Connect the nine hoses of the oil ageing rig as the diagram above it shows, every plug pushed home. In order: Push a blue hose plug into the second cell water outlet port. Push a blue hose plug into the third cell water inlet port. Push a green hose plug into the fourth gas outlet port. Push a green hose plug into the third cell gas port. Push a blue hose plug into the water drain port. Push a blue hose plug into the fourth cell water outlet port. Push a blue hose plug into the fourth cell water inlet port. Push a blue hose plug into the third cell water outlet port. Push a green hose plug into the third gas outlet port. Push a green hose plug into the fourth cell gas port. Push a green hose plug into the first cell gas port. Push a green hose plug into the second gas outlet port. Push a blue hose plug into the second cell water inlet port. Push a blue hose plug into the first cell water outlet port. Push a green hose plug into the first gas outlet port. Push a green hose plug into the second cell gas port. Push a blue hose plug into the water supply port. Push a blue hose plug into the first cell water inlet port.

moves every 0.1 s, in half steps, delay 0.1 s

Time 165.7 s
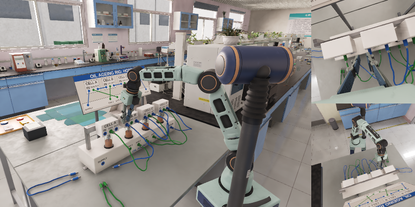C520 R462614502476595522567500574024e559547452

R466510410503474480500
R471530414505464474500
R474542417508458471500
R481556428511458470500
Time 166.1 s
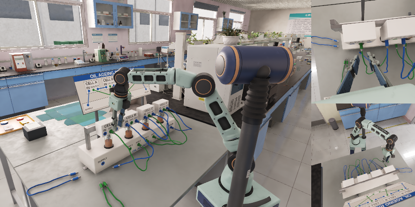C520 R454615482485597521552490585030e551551449

R485572440514458471500
R492584457516456474500
R497590473517456474500
R500594489521456476500
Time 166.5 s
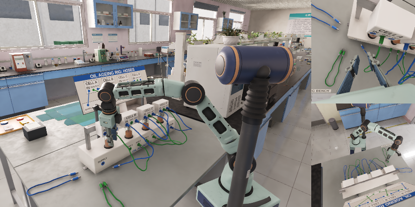C520 R451630469498596528518473594030e540558444

R501594503522460480500
R505592515517468487500
R506586525511480493500e484514492
R505572527505492498500
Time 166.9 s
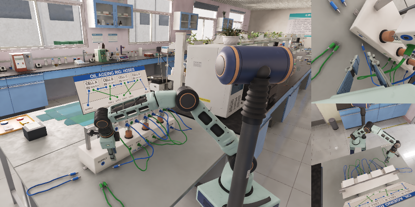C520 R451653469502590543484457589030e533563440

R504558525
R503540520500500500500
R502526513
R500512506
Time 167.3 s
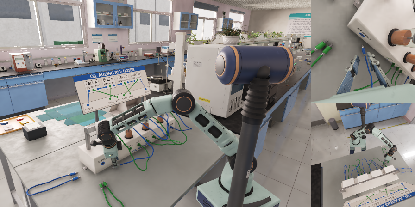C520 R452664474502589545481456588030e530566442

hold
hold
hold
R499514510
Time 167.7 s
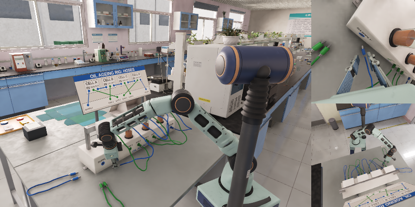C520 R452665475502589545481456588030e530566442

R497528520499500497500
R497536522
R496532518
R500524513
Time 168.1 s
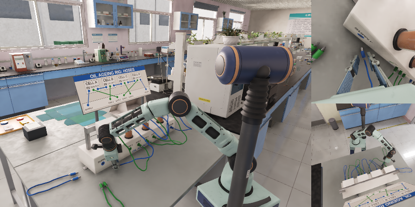C520 R451672479503590544481457588030e527570444

R499516508
R501508504
hold
hold
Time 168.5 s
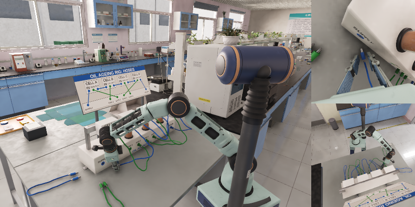C520 R451673480503590544481457588030e527570444

R499504502500500500470
hold
hold
hold
R500500500
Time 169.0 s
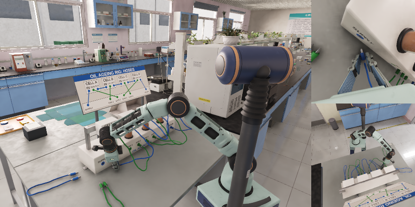C520 R451674480503590544481457588014e527571445

hold
R500500500
hold
hold
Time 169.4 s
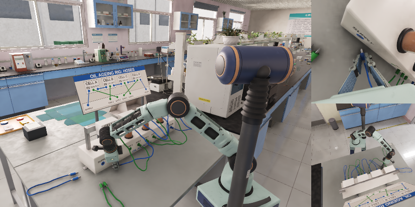C520 R451674480503590544481457588012e527571445

R503480491
R508458477
R521438463499500497500
R532428456
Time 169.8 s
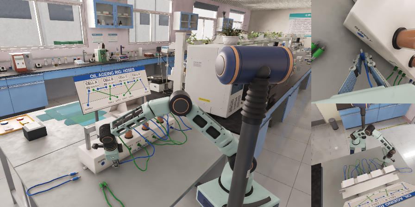C520 R453668477503590544481457588012e529568443

R541416455494504498500
R546410455492510499500
R543414462483524505500
R537418466477538511500
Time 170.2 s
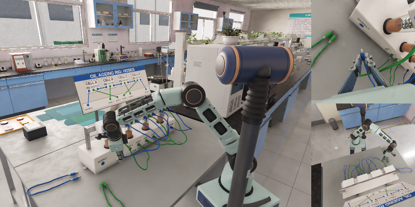C520 R462650467505592540485461591012e540557440

R535412474476550519500
R532406482476556526500
R525408496479552529500
R517414512486548529500
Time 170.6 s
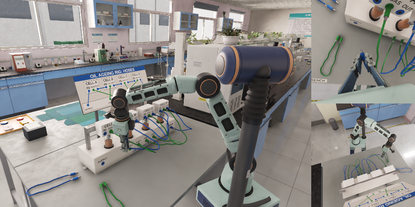C520 R469630462500598522525479594012e553548441

R504430531491544526500
R492444546495540526500
R481468565497536527500
R474488576500532525500
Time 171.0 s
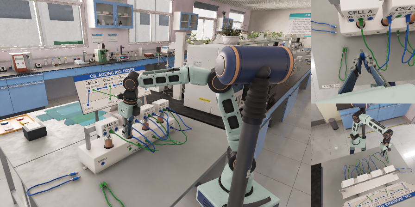C520 R469616470485597518557494582012e565543442

R472516581501520515500
R469536576504508508500
R472544562
R477540543503500503500
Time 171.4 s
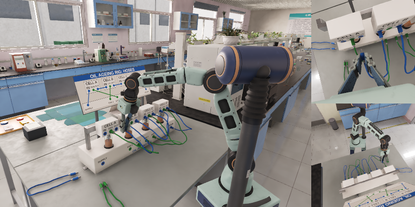C520 R462622488478595521567499574012e561545447

R480526527
R483510519
R488502511
hold
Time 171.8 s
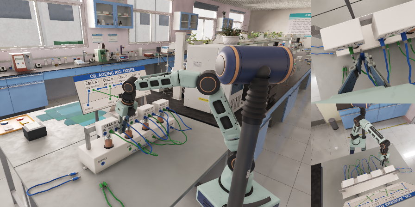C520 R458625493477595522567499574012e557547449

hold
hold
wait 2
R496500505
R492500510498500499500
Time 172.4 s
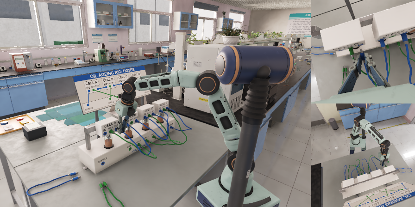C520 R458625493477595522567499574012e557547449

R490500511
R487500512
R485500514501500503500
R483502517
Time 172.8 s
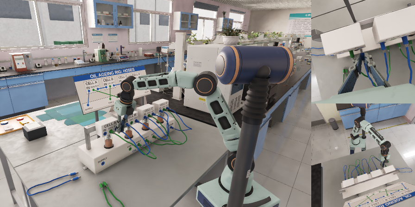C520 R456625495477595521567500574012e554549451

R480498521504500506500
R475496529506500506500
R475496529506500506500
R474496531
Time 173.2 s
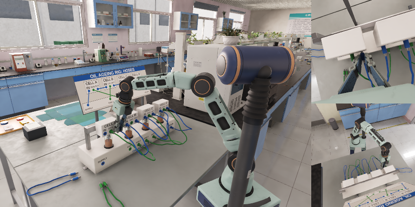C520 R454626497477595521567500574012e552551452

R477496528
hold
hold
R481496525
R492496512504502506500
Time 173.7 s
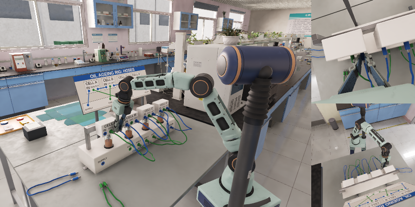C520 R453626497477595521567500574012e551552453

R503498499501502503500
R506498496
hold
hold
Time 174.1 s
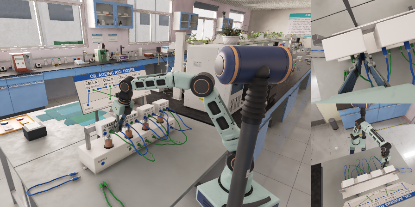C520 R453626497476595521567501574012e552550452

R503498499500500500511
R502500501
R499500502
hold
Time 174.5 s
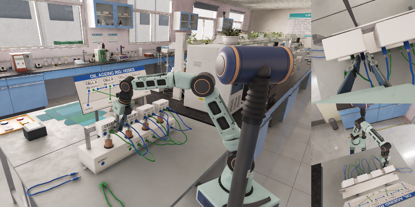C520 R454626497475595521567501574024e553550452

R500500500
hold
hold
hold
R501476498
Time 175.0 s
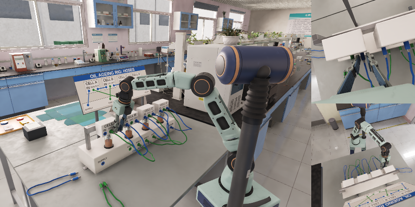C520 R453626497476595521567501574024e552550452

R502454494
R495442485
R487448476500502500500
R485472459
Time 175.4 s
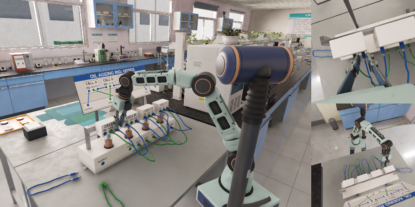C520 R453617496475595521567501574024e553550451

R489498441501504503506
R492528425503506503500
R496548416503506503500
R496566414503506503500
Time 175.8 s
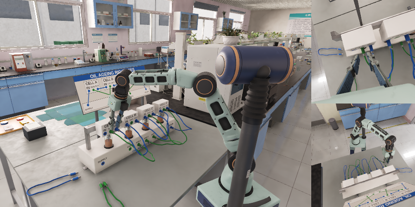C520 R451616484475594523569501572030e553549446

R497574418503506503500
R495578422504506501500
R494582426504508501500
R493586430503508503500
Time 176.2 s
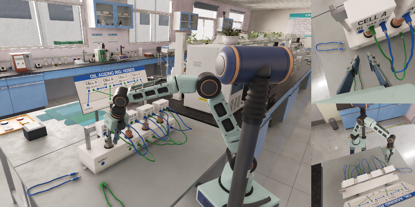C520 R450632466474593527573500569030e553548439

R491588435501506503500
R488586443501504503500
R486580450501504503500
R488570462
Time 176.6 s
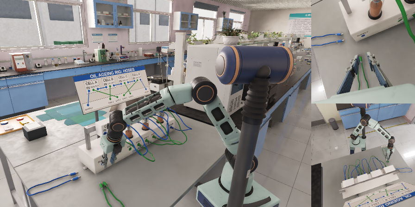C520 R448651452474592531576500565030e547552432

R488556473
R492542487
R495528496
R499514502
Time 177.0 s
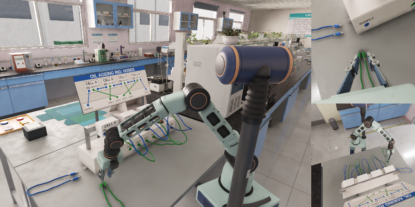C520 R445663446474591531577500564030e540557429

hold
hold
hold
R520510490500502500516
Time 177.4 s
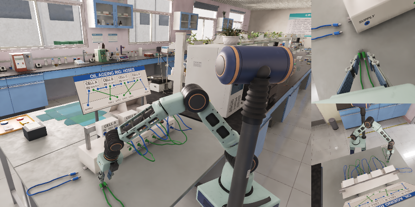C520 R445665446474591531577500564030e540557429

R538520483
R536522487501504498500
R525520496501504498500
R513522500
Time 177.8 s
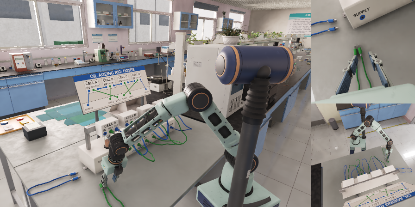C520 R452669443475591532578500562046e542556426

R506522502
R500520500
R496516499
R490510492
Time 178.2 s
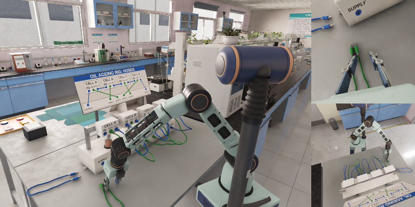C520 R453673444475591532578500562046e541557426

R482504490
R476502485
R474502484
R479500488
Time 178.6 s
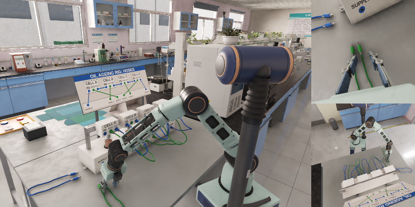C520 R449675441475591532578500562046e537560425

R484500497500500500484
R495500509
R504500518
R505498527
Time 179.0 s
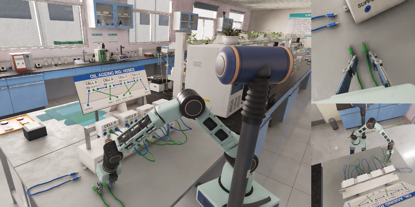C520 R446675441476592532578499562037e536561425

R500498530
R496502524
R492502516
R493504508
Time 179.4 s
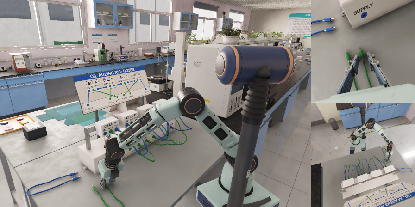C520 R446675446475592532578500562030e536561427

R496504505
hold
hold
R500504500500500500490
R500504500500500500490
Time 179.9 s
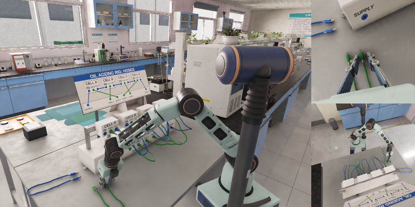C520 R445675447475592532578500562030e535561428

R500504500500500500490
R500502500500500500475
hold
hold
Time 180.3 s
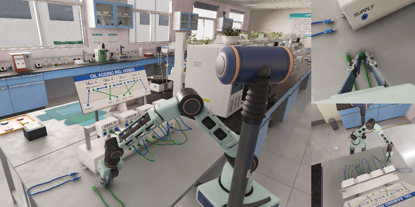C520 R445675448475591532578500562019e535561428

hold
hold
hold
hold
